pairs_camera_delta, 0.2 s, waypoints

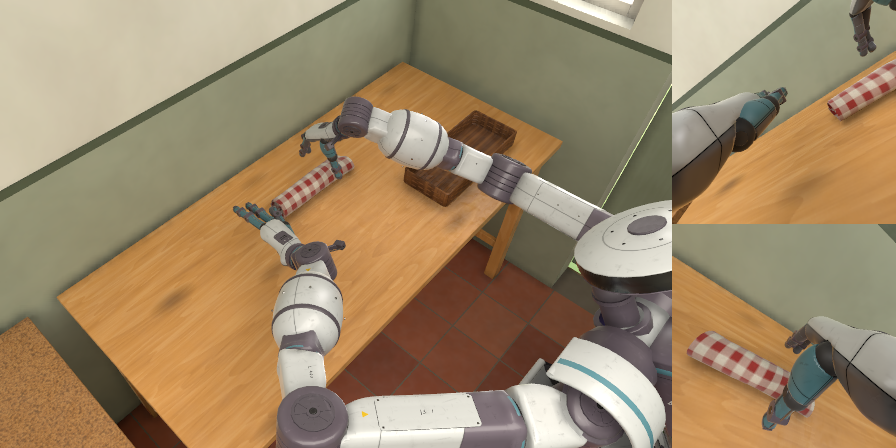R -45 -186 1631, 1 64 77, -72 -53 45, 119, tips 22 -14 152, 30 130 153, 5 130 155. L -179 62 1468, -34 31 89, 63 78 -3, 35, tips 72 -128 92, 37 -178 119, 6 -190 126. Base. Camera 1246, 0 -64 -77

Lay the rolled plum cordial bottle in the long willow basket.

R: position x=-28 y=+13 z=-7 rotation rx=+0.4 ry=-0.3 rz=+0.3 thumb thumb_x=+0 thumb_y=+0 thumb_z=+0 index index_x=+0 index_y=+0 index_z=+0 middle middle_x=+0 middle_y=+0 middle_z=-1 | L: position x=+0 y=+6 z=-6 rotation rx=-0.4 ry=+0.2 rz=-0.2 grip=+1 thumb thumb_x=+1 thumb_y=+0 thumb_z=+0 index index_x=+0 index_y=+0 index_z=+0 middle middle_x=+0 middle_y=+0 middle_z=+0 | base forward=+0 left=+0 turn_left=+0.0
